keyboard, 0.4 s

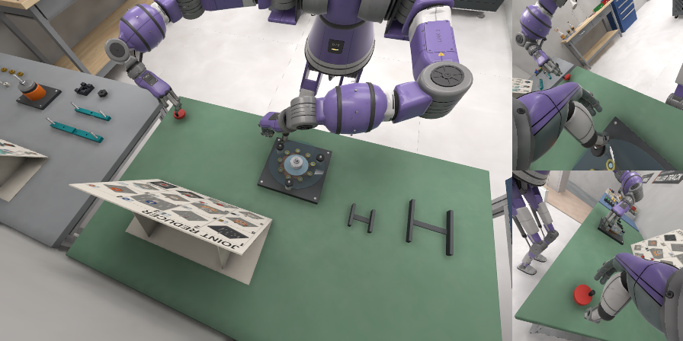R -376 623 641, 0 100 0, 86 0 -52, 59, tips 15 10 124, 24 84 125, 7 83 126, -10 40 66. L 16 637 477, 0 100 0, 75 0 -66, 43, tips 16 -19 124, 24 -77 126, 6 -77 125, -10 -40 66. Base. Camera 696, -7 88 48, 100 8 0

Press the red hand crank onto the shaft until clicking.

L> a12 s21 z5 thumb 0 1 0
